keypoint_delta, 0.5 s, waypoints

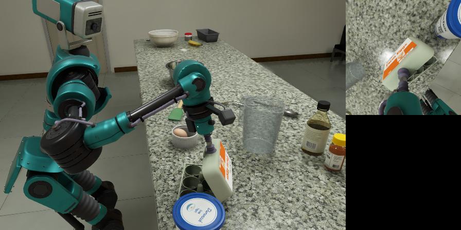R 82 368 525, 27 96 -12, -69 10 -72, 40. Camera 496, -1 46 89, 100 2 0

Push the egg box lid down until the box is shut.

R437558512497502499496500499
